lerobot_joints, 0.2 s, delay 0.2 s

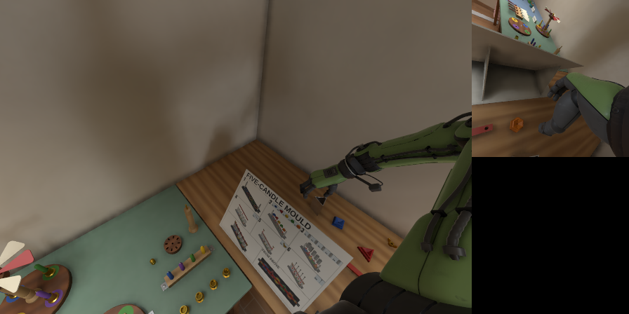R joints -56 110 82 41 51, 405 -459 1003, 9 -4 -99, 40 91 0, 60, tips 15 9 124, 24 84 125, 6 85 125, -10 40 67. Torso joints 830. Base. Camera 127 -31 1590, 67 -27 -69, -37 -93 0
{"j1.pos": -55.6, "j2.pos": 110.0, "j3.pos": 82.4, "j4.pos": 40.8, "j5.pos": 51.5, "grip.pos": 62, "thumb_x.pos": 15.0, "thumb_y.pos": 9.3, "thumb_z.pos": 124.4, "index_x.pos": 23.6, "index_y.pos": 84.0, "index_z.pos": 125.3, "middle_x.pos": 5.9, "middle_y.pos": 84.6, "middle_z.pos": 125.4, "ring_x.pos": -10.0, "ring_y.pos": 40.2, "ring_z.pos": 66.5, "t1.pos": 830.4, "forward.pos": 0.0, "left.pos": 0.0, "turn_left.pos": 0.0}

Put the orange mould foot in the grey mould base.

{"j1.pos": -55.7, "j2.pos": 110.1, "j3.pos": 82.3, "j4.pos": 40.9, "j5.pos": 51.5, "grip.pos": 63, "thumb_x.pos": 15.1, "thumb_y.pos": 8.9, "thumb_z.pos": 124.3, "index_x.pos": 23.6, "index_y.pos": 84.1, "index_z.pos": 125.3, "middle_x.pos": 6.0, "middle_y.pos": 84.3, "middle_z.pos": 125.4, "ring_x.pos": -9.2, "ring_y.pos": 40.2, "ring_z.pos": 66.1, "t1.pos": 782.0, "forward.pos": 0.0, "left.pos": 0.0, "turn_left.pos": 0.0}
